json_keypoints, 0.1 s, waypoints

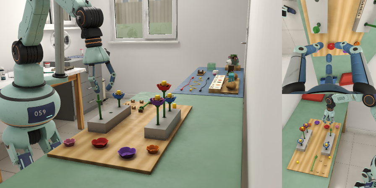R 557 -8 193, 11 2 -99, 99 -11 11, 36, tips 0 -26 146, 22 13 146, -23 13 146. Base. Camera 1316 -598 406, -67 70 -25, 73 68 -3
{"arm": {"points": [542.9, -10.5, 312.6, 529.1, -4.8, 190.3, 584.2, -10.7, 196.5], "thumb": [0.0, -25.8, 146.1], "index": [22.1, 13.1, 146.4], "middle": [-22.7, 12.9, 146.2]}, "base": [0.0, 0.0, 0.000]}

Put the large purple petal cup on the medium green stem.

{"arm": {"points": [568.9, -34.3, 286.4, 573.5, -16.9, 164.5, 623.2, -39.4, 176.0], "index": [22.5, 13.5, 145.8], "middle": [-22.8, 12.9, 146.2]}, "base": [-0.3, 0.0, 0.000]}
